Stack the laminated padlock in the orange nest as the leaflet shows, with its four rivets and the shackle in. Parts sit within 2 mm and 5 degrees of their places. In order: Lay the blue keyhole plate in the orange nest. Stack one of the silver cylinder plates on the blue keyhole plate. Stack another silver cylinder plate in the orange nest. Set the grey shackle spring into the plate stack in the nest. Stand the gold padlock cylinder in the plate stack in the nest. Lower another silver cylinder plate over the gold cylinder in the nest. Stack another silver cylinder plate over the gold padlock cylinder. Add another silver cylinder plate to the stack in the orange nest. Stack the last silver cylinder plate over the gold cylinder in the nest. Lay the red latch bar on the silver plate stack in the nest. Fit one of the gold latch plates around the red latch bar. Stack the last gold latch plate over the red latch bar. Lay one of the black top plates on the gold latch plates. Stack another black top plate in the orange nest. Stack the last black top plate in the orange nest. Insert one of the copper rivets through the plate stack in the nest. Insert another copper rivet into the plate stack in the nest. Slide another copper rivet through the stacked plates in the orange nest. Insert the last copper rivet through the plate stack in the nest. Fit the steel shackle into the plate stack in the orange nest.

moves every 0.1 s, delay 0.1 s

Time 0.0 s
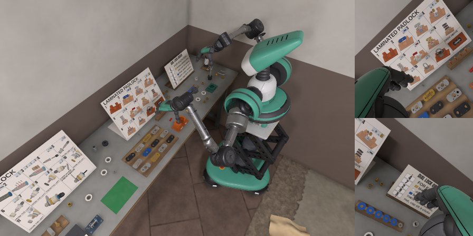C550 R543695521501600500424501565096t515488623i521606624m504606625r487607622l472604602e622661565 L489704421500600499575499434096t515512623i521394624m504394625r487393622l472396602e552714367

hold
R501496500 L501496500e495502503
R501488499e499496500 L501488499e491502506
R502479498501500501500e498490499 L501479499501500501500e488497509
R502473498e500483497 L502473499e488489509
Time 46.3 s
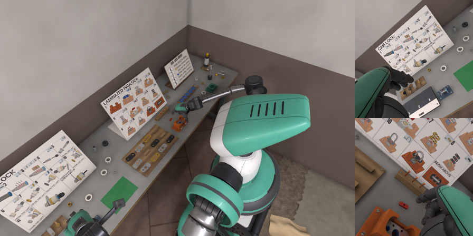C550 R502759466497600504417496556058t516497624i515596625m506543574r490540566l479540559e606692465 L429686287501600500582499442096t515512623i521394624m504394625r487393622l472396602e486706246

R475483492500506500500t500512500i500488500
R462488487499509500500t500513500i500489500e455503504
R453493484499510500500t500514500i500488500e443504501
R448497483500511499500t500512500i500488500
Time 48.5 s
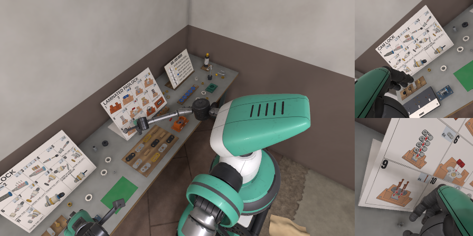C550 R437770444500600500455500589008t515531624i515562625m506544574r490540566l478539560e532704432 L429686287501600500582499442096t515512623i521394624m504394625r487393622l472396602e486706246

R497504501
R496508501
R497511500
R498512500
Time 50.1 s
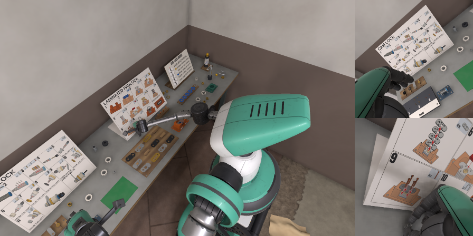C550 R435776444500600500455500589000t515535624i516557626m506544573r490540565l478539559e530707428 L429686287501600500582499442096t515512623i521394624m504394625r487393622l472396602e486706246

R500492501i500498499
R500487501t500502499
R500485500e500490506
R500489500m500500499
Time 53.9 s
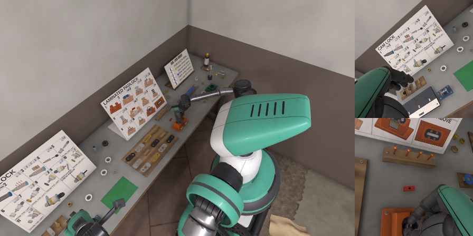C550 R500769463506594467461533586000t515536624i516556625m506544572r490540564l479539558e592699465 L429686287501600500582499442096t515512623i521394624m504394625r487393622l472396602e486706246

R500505499
R500504499
R500503499
R500503499
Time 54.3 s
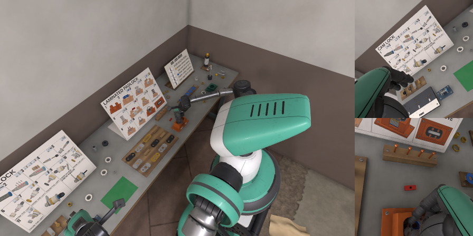C550 R500771464505594467461533586000t514536624i516557625m506544572r490540564l479539558e592700465 L429686287501600499582499442096t515512623i521394624m504394625r487393622l472396602e486706246

R500502500
R500502500
hold
Rt501501500i500499500
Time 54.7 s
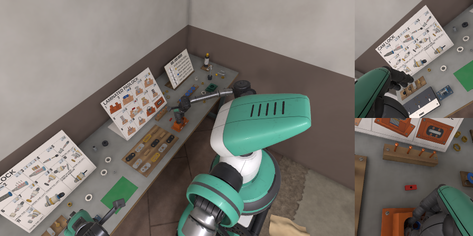C550 R500771464505594467461532586000t514536624i516556625m506544572r490540564l479539558e591700465 L429686287501600500582499442096t515512623i521394624m504394625r487393622l472396602e486706246

Ri500499500
Rt500499500i500501500
Ri500502500
Rt500498500i500503500
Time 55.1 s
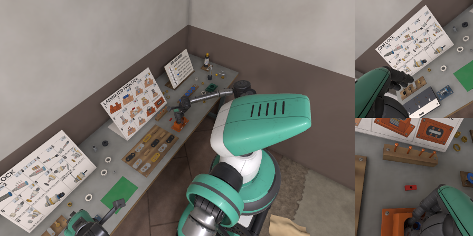C550 R500771464505594467461532586000t514535624i516556625m506544572r490540564l479539558e591700465 L429686287501600500582499442096t515512623i521394624m504394625r487393622l472396602e486706246

hold
hold
Rt500497500
Ri499503501
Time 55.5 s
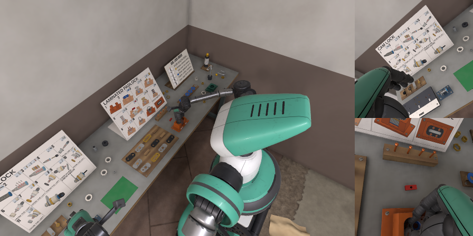C550 R500771464505594467461532586000t514535624i516557625m506544572r490540564l479539558e591700465 L429686287501600500582499442096t515512623i521394624m504394625r487393622l472396602e486706246

hold
Rt500496501i499504501
hold
R500500499t500495501i499505501
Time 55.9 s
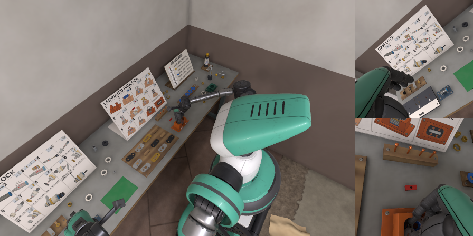C550 R500771464505594467461532586000t514535624i516557625m506544572r490540564l479539558e591700465 L429686287501600500582499442096t515512623i521394624m504394625r487393622l472396602e486706246

R500496500
R500491500i499505501
R499487500502497501500t500495502
R499486501504494502500t500495502i500499500
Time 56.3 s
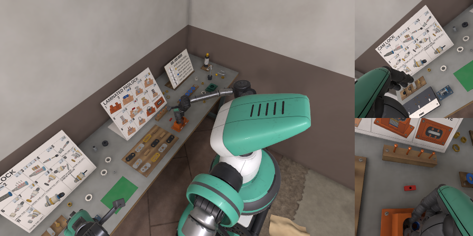C550 R500769464505594467461532586004t514534624i515561626m506544572r490540564l479539558e592699465 L429686287501600499582499442096t515512623i521394624m504394625r487393622l472396602e486706246

R499487502507490503500i500498499
R499489503509487504500t501500500i500497500
R499492505510486504500t501503499i500499500m500500501r500500501
R499493506510486504500t501504499l500500501
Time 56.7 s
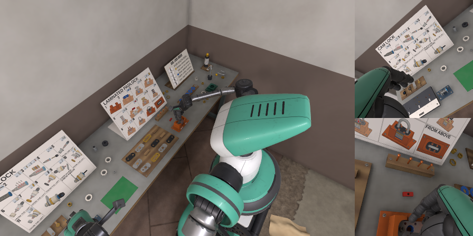C550 R499764465505598479446521582007t514530625i516559625m506544572r490540564l479539558e595698465 L429686287501600500582499442096t515512623i521394624m504394625r487393622l472396602e486706246

R499494506509486504500i500501500m500500502
R499494506509486504500
R499495505508488503500
R499496504507490503500r500500501
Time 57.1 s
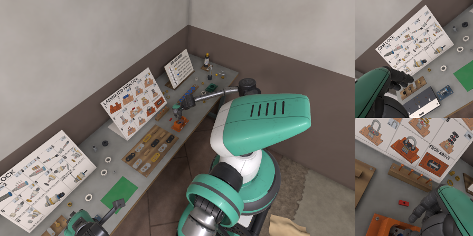C550 R499762468503600493430507571004t515533625i516560626m506544574r491540565l479539559e599696465 L429686287501600500582499442096t515512623i521394624m504394625r487393622l472396602e486706246

R499498503505493502500
R499498503503495502500
hold
hold
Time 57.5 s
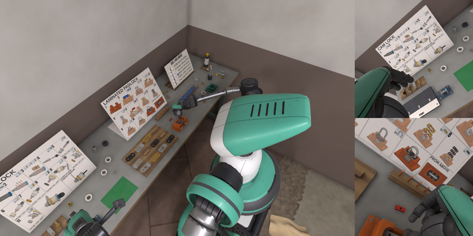C550 R498761470500600500423500564004t515533625i516560626m506544574r491540566l479539559e601696465 L429686287501600500582499442096t515512623i521394624m504394625r487393622l472396602e486706246

R500500500500500500500
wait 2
R501501499500503501500
R501503498499506501500e498499501
R501505497498510502500
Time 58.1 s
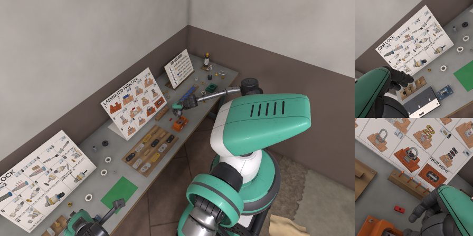C550 R498761470499600500425499566004t515533625i516560626m506544574r491540566l479539559e601696465 L429686287501600500582499442096t515512623i521394624m504394625r487393622l472396602e486706246

R500506496498512503500
R501508495497515504500
R501509494497516504500
R501510495497514503500
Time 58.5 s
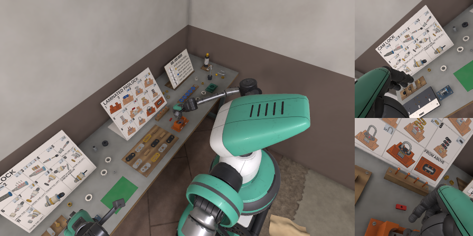C550 R499764468494600496439499579004t515533625i516560626m506544574r491540566l479539559e599698465 L429686287501600500582499442096t515512623i521394624m504394625r487393622l472396602e486706246

R501511497498510502500
R500510499499506501500
R500509499
R501507499
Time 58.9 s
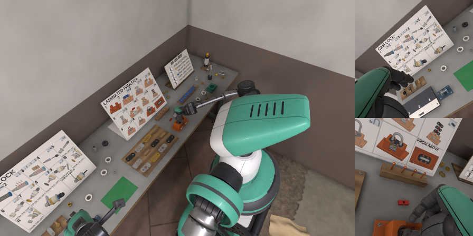C550 R498769467491599495450500587004t515533625i516560626m506544574r491540566l479539559e597701464 L429686287501600500582499442096t515512623i521394624m504394625r487393622l472396602e486706246

R501505499
hold
R500501499
R500501498
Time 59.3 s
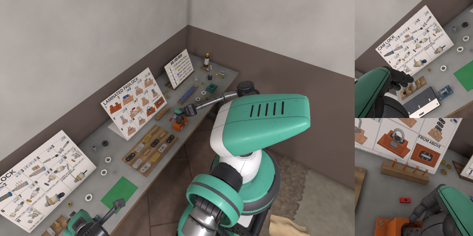C550 R499770466491599495450500587004t515534625i516560626m506544574r491540566l479539559e597701464 L429686287501600500582499442096t515512623i521394624m504394625r487393622l472396602e486706246

R500501498
R500501498
R500501498t500499500
R500501497
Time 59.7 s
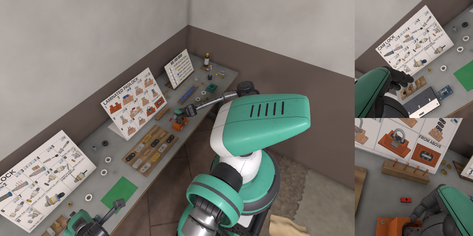C550 R499771466491599495450500586003t515535624i516560626m506544574r491540566l479539559e597701464 L429686287501600500582499442096t515512623i521394624m504394625r487393622l472396602e486706246

Rt500498500
hold
hold
R500499500t500498501
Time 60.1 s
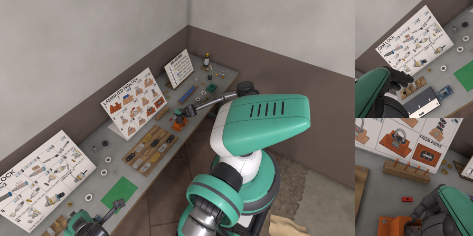C550 R499771465491599495450500586003t515534624i516560626m506544574r491540566l479539559e597702464 L429686287501600500582499442096t515512623i521394624m504394625r487393622l472396602e486706246

R500497500
R500494500t500498501
R500490501t501500500
R500488502501498500500t500501500
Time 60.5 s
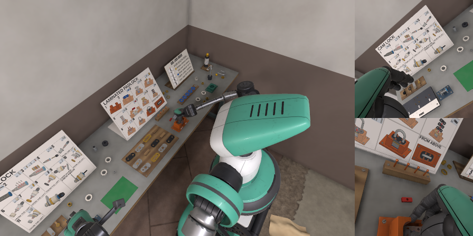C550 R499769465491599495450500586005t515532625i516560626m506544574r491540566l479539559e597701464 L429686287501600500582499442096t515512623i521394624m504394625r487393622l472396602e486706246

R500486502501495499500
R499487503502491498500
R499490505502487497500
R499493506502486497500e504491501
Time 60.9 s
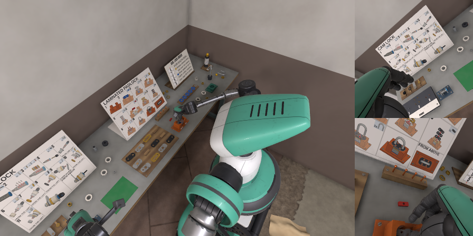C550 R499764466494600496442499581004t515533625i516560626m506544574r491540566l479539559e599698465 L429686287501600500582499442096t515512623i521394624m504394625r487393622l472396602e486706246

R499493507503486497500
R499494506503488497500
R500497505502490498500
R500497504501493498500
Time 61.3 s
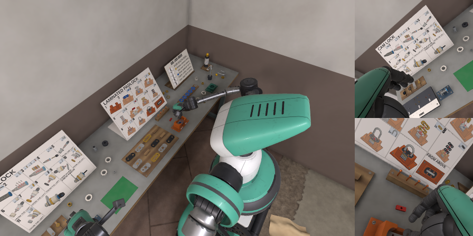C550 R498761469499600499427499569004t515533625i516560626m506544574r491540566l479539559e601696465 L429686287501600500582499442096t515512623i521394624m504394625r487393622l472396602e486706246

R500498504501495499500
hold
hold
hold
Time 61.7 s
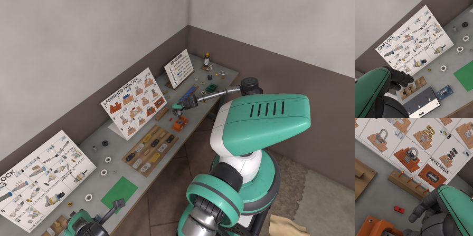C550 R498761470500600500423500564004t515533625i516560626m506544574r491540566l479539559e601695465 L429686287501600500582499442096t515512623i521394624m504394625r487393622l472396602e486706246

R500493500
R500487500
R500482500
R500483499
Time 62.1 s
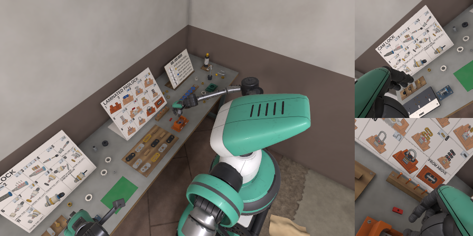C550 R498757470500600501423499564004t515533625i516560626m506544574r491540566l479539559e602694465 L429686287501600500582499442096t515512623i521394624m504394625r487393622l472396602e486706246

R500488500
hold
hold
hold
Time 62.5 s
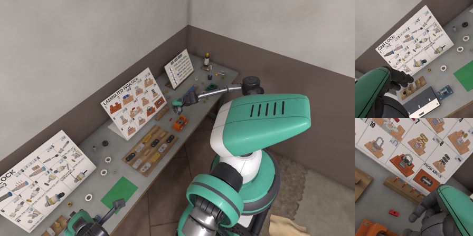C550 R498753470500600500423499564004t515533625i516560626m506544574r491540566l479539559e602693465 L429686287501600500582499442096t515512623i521394624m504394625r487393622l472396602e486706246

B503498500
B510494500
B519487500
R499502503499500499500 B528481500
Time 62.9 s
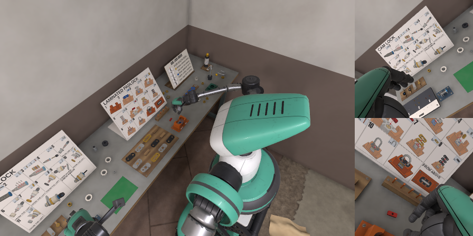C550 R497753473499600501423499564004t515533625i516560626m506544574r491540566l479539559e600693469 L428686290501600500582500442096t515512623i521394624m504394625r487393622l472396602e485706250

B533478500
B534478500
B530480500
B524484500
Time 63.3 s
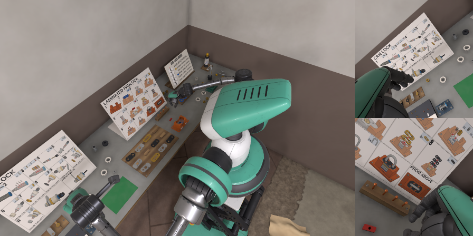C550 R490754490500600500423501564004t515533625i516560626m506544574r491540566l479539559e594693485 L421686308501600499582499442096t515512623i521394624m504394625r487393622l472396602e479706266

B515490500
R501498497
hold
hold
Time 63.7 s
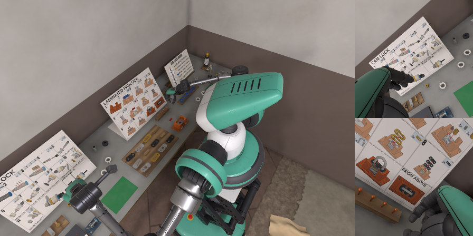C550 R489754494500600500423500564004t515533625i516560626m506544574r491540566l479539559e592693489 L419686311501600499582499442096t515512623i521394624m504394625r487393622l472396602e477706270

hold
hold
hold
hold
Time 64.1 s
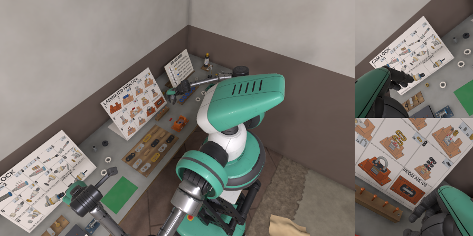C550 R489754494500600500423500564004t515533625i516560626m506544574r491540566l479539559e593693489 L420686311501600499582499442096t515512623i521394624m504394625r487393622l472396602e477706270

hold
hold
hold
R503500508t500499500i500501500
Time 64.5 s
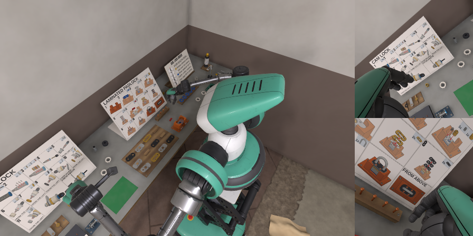C550 R489753494500600500423500564004t515533625i516560626m506544574r491540566l479539559e592693489 L420686311501600500582499442096t515512623i521394624m504394625r487393622l472396602e477706270

R506500517t500494500i499506500
R509500526500499500500
R511499532500498501500
R511499541500498501500
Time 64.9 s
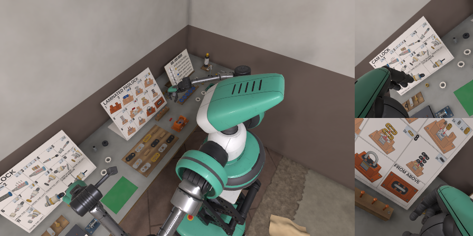C550 R492754504500600500422500563012t515528625i515565626m506544574r491540566l479539559e596692489 L420686311501600500582499442096t515512623i521394624m504394625r487393622l472396602e477706270

R509500548501498501500i500501500
R500500550501498500500
R489500549501498500500
R476500544501498501500
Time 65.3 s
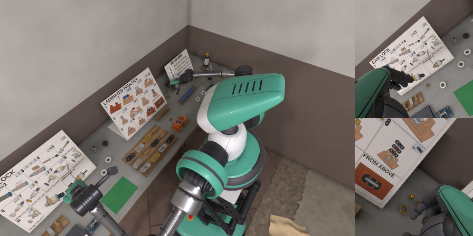C550 R493754524499600501420499561013t515527625i515566626m506544574r491540566l479539559e594693489 L420686311501600500582499442096t515512623i521394624m504394625r487393622l472396602e477706270

R468502539501498501500e460505503
R466510533501498501500
R468518528501498501500
R477527518
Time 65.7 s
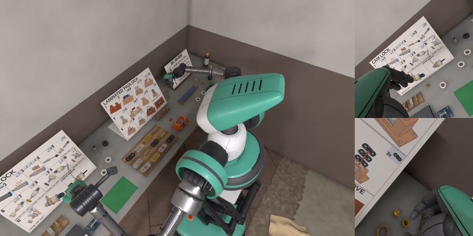C550 R479758539498600501419498558013t515527625i515566626m506544574r491540566l479539559e576696489 L420686311501600500582499442096t515512623i521394624m504394625r487393622l472396602e477706270

R486529510
R494524504
R498517501
R500509500
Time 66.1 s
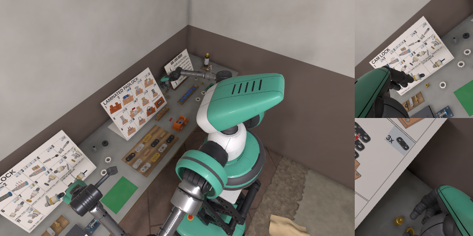C550 R476767542498600501419497558013t515527625i515566626m506544574r491540566l479539559e569701487 L420686311501600499582499442096t515512623i521394624m504394625r487393622l472396602e477706270

hold
hold
hold
R497501500
R493503501
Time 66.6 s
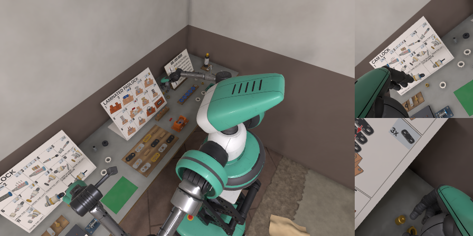C550 R476769542498600502419497558013t515527625i515566626m506544574r491540566l479539559e568702487 L420686311501600500582499442096t515512623i521394624m504394625r487393622l472396602e477706270

R490506501
R490508501
R493511501
R496512501
